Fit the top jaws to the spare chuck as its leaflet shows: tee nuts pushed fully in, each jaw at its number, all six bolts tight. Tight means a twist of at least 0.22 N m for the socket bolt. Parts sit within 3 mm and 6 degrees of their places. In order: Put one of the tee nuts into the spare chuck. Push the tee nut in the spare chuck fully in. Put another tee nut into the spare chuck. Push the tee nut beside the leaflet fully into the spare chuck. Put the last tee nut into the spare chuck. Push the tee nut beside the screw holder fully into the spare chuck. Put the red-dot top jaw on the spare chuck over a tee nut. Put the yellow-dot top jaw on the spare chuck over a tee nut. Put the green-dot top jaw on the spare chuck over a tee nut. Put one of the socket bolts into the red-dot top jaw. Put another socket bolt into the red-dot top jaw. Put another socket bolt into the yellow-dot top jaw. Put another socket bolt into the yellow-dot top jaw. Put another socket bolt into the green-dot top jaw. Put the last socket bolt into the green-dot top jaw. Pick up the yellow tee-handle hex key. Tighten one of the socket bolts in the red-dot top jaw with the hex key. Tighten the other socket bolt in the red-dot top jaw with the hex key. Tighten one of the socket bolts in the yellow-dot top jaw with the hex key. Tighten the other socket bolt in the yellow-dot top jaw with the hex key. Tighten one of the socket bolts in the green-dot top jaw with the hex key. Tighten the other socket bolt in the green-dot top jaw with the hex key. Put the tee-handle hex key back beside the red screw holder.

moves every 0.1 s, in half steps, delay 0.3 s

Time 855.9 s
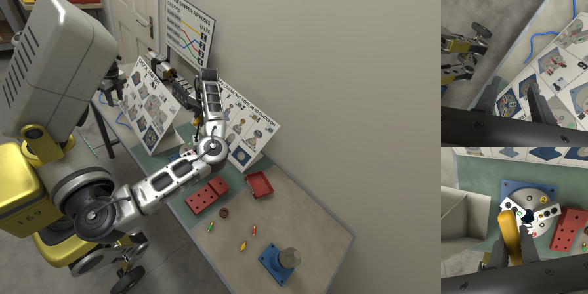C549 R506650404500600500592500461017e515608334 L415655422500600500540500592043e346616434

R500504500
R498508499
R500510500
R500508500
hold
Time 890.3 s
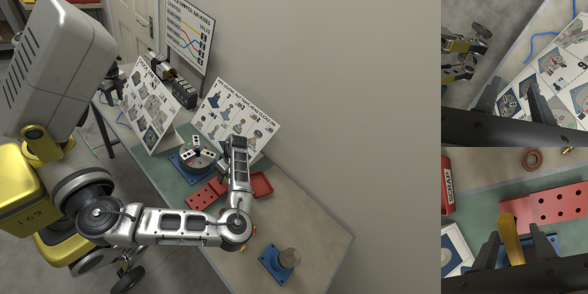C549 R539679361500600500427500432047e532622289 L415655422500600500540500592043e346616434

R500476500
R500450500
R498428496
R492414488
R483414470e495464475
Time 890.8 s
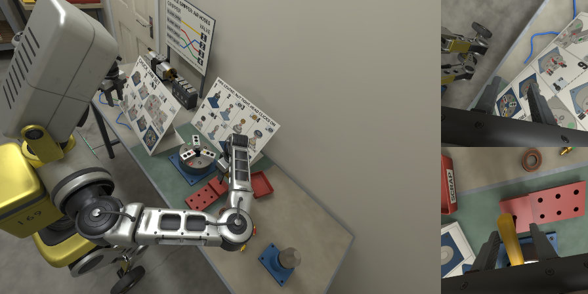C549 R539672361500600500427500432047e532620289 L415655422500600500540500592043e346616434

R472424455e494468458
R458444441
R449464433
R448492432
R448512438
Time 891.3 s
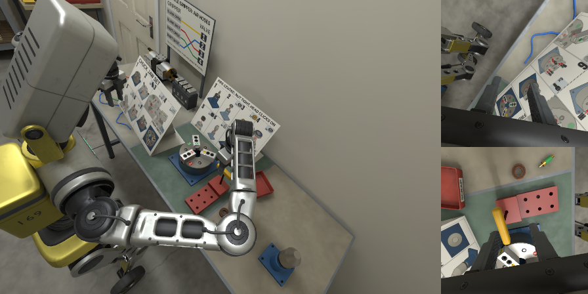C549 R531652349501600500427500432047e530613280 L415655422500600500540500592043e346616434

R458522454
R471520470
R486514486
hold
hold
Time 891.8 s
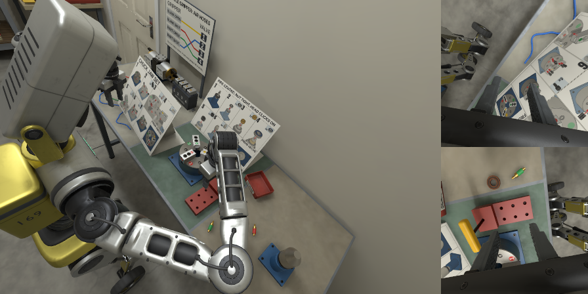C549 R520655336501600500427500432047e528615267 L415655422500600500540500592043e346616434

R500500500
hold
hold
hold
hold
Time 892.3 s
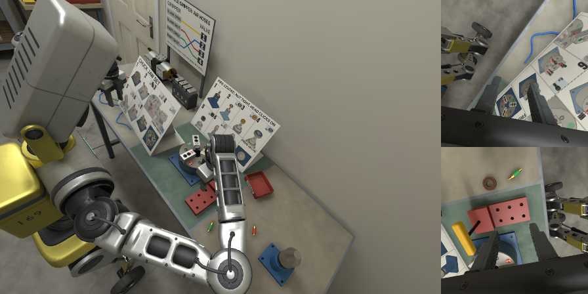C549 R520655336500600500427500432047e528616266 L415655422500600500540500592043e346616434

hold
hold
hold
hold
hold
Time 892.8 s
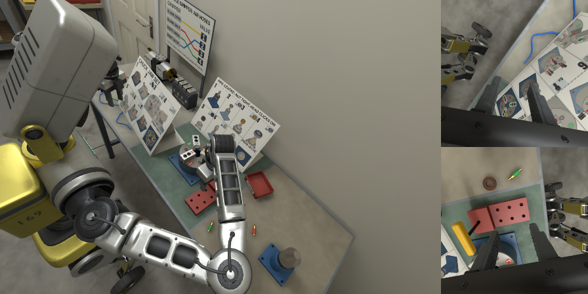C549 R520655336500600500427500432047e528616266 L415655422500600500540500592043e346616434

done
